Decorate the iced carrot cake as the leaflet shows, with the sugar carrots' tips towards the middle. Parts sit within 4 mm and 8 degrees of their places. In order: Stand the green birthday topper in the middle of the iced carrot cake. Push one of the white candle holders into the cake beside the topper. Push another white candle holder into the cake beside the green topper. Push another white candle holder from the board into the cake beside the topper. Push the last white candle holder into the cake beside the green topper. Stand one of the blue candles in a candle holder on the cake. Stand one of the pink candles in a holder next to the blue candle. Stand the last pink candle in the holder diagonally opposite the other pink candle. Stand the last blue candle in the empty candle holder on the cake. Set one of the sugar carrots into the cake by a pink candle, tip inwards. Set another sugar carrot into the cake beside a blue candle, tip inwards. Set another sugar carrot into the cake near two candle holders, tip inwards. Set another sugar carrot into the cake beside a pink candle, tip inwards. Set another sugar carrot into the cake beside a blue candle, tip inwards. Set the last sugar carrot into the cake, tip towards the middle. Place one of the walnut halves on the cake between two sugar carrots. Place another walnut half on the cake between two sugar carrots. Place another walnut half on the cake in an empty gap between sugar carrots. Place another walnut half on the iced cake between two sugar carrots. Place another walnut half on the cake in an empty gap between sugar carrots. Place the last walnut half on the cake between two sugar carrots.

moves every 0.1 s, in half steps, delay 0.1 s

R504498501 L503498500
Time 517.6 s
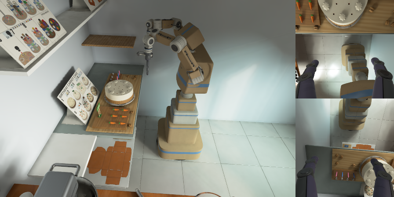C539 R508680653500600500499500400126t500426646i500574647e565625672 L504688581500600500501500600126t500575646i500426647e556626559

R504496501 L504496501
R503488500e497492500 L504488501e501490501
R503478500e497482500 L503478500e506476500
R504468501e497470500 L503466500e506464500
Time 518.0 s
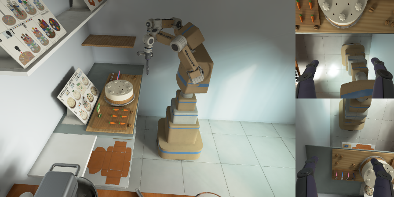C539 R508678653500600500499500400126t500426646i500574647e565624672 L504687582500600500501500600126t500575646i500426647e557626560

R504460501e497464500 L503458500e506458500
R503450503e500458497 L504450501e507454504
R501442501e506454503 L503444500e510454510
R503440500e507448507 L503440500e509452511
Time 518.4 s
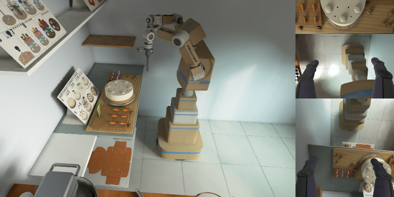C539 R508668653500600500499500400126t500426646i500574647e566614673 L504677581500600500501500600126t500575646i500426647e560614560

R504446501e503450506 L503446500e504452504
R503452500e499456504 L504452501e501454501
R501452499500500500500e497456503 L503454500e500456500
R503448500e499454501 L503448500e502454504
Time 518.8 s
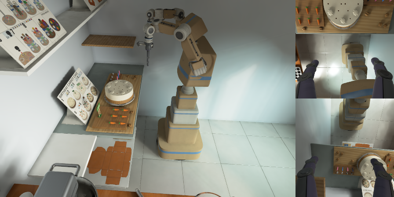C539 R508659653500600500499500400126t500426646i500574647e567605673 L504667581500600500501500600126t500575646i500426647e561606561

R504450501e499456501 L503448500e502454504
R504450501e497456500 L503448503e503454503
R503450500e496456499 L501450501e501454501
R503450500e496456499 L503452500e500456500
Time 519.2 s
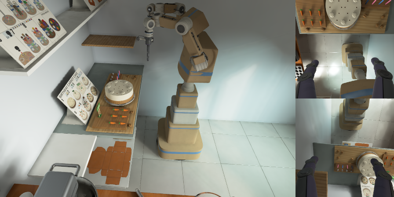C539 R508649653500600500499500400126t500426646i500574647e568595674 L504657582500600500501500600126t500575646i500426647e562596561

R503450500500500500500e497456500 L503452500e500456500
R504450501e499456499 L503454500e499456499
R504448501e499456499 L503452500e499456501
R504448501e497456497 L504450501e500454503
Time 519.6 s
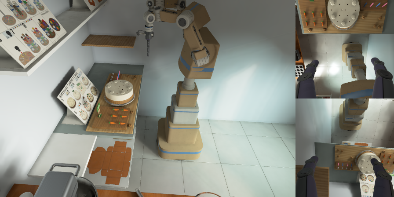C539 R508639653499600500499500400126t500426646i500574647e568585674 L504647581500600500501500600126t500575646i500426647e563585560

R504450501e497456497 L504450501e500454503
R504448501e497456497 L503448500e500454503
R503448500e497456497 L503450500e499454501
R503450500e497456497 L503452500e499456501
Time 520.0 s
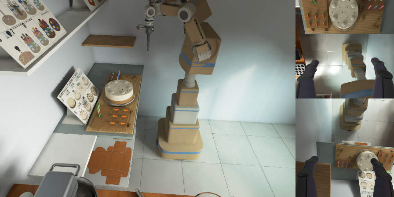C539 R508629653499600500499500400126t500426646i500574647e568575674 L504637581500600500501500600126t500575646i500426647e563575560

R503452500e496456496 L503454500e497456500
R504460501e493456502 L504462501e493458496
R504474501e494468503 L504474501e493470496
R504484501e494484500 L503482500e494484500
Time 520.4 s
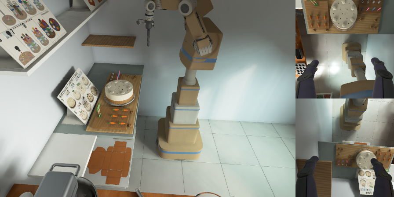C539 R508620653500600500499500400126t500426646i500574647e568564675 L504629582500600500501500600126t500575646i500426647e563564559

L503490500
hold
hold
hold
hold
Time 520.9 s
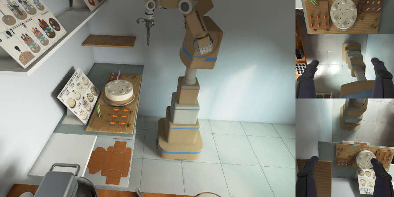C539 R509619653500600500499500400126t500426646i500574647e568563675 L504628581500600500501500600126t500575646i500426647e563563559

B501502498
B506508490
B513518478
B521529465
B528539454
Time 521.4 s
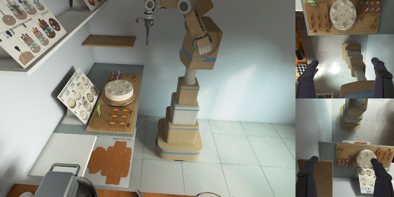C539 R508619654499600499496499400126t500426646i500574647e567563672 L501628582500600500504500600126t500575646i500426647e559563557

B534546445
B539551438
B540552436
R504496504 B539552437
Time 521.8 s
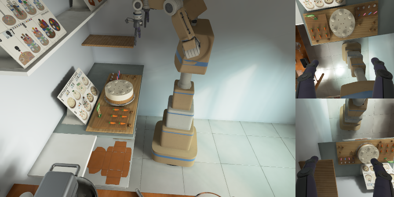C539 R498619649500600500481500402126t500426646i500574647e560563660 L481628579500600500519500598126t500575646i500426647e535563548

B537549441
B534545446
B527536456
B519527467
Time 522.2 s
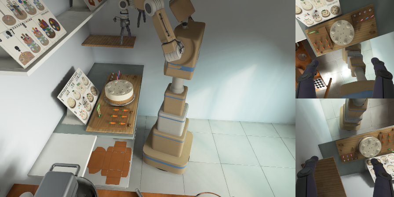C539 R487619647500600500463500407126t500426646i500574647e550563646 L457628582500600500537500593126t500575646i500426647e503563540

B511516481
hold
hold
hold
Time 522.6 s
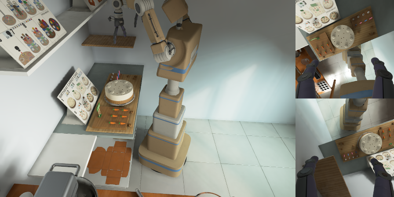C539 R485619647500600500459500409126t500426646i500574647e549562644 L452628584500600500541500591126t500575646i500426647e498562540

hold
hold
hold
hold
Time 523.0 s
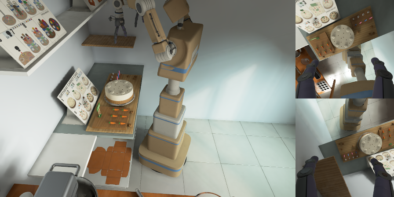C539 R485619647500600500459500409126t500426646i500574647e548563643 L452628584500600500541500591126t500575646i500426647e498563540

hold
Rt500504500i500496500 L501498493500494500500t500496500i500505500
Rt500512500i500488500 L494506480500484500500t500488500i500512500
Rt500512500 L479536461500470500500t500488500i500512500e456516474
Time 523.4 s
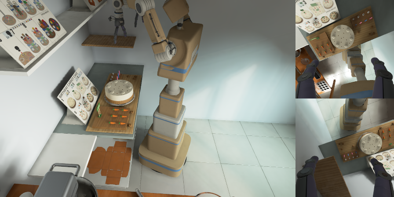C539 R486619647499600500459500409126t500428646i500571647e548563643 L452628583500600500539500592126t500572646i500429647e497563538

Rt500510499i500490499 L469568443500456500500t500490500i500511500e425530451
Rt500507500i500489500 L462590427500446500500t500493500i500511500e414540431
Rt500505500i500489500 L460596423499442501500t500495500i500511500e422544428
Rt500505500i500488500 L463596423499442501500t500495500i500511500
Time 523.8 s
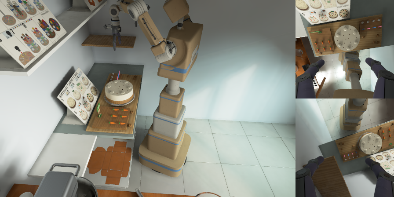C539 R485619647500600500459500409100t500441646i500558647e548563643 L446640573501600500512500599100t500559646i500443647e485568529

R506498500t500506500i500489500 L463594426499442501500t500494500i500511500e433562434
Rt500507500i500488500 L463594426499442501500t500493500i500511500e439570439
Rt500508500i500488500 L462596427499440501500t500492500i500511500e451568445
Rt500508500i500488500 L462598427501440501500t500492500i500512500e458570449
